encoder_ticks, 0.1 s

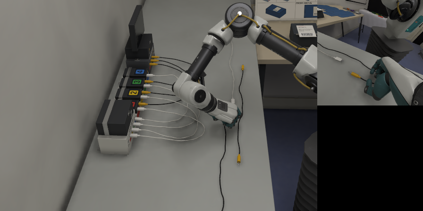R joints -18 118 100 -49 94 54, 289 -388 875, -23 -25 -94, -75 66 0, 7, tips 18 31 106, 18 63 108, 6 44 74, -10 40 66, -21 39 59. Torso joints 193. Base. Camera 1028 430 1815, -39 -68 -62, -83 55 -8
1842,3394,3187,1487,3122,2666,7,18,31,106,18,63,108,6,44,74,-10,40,66,-21,39,59,193,0,0,2048

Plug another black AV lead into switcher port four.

1840,3397,3188,1489,3120,2666,7,18,31,106,18,63,107,6,44,74,-10,40,65,-22,40,58,193,-9,-9,2041
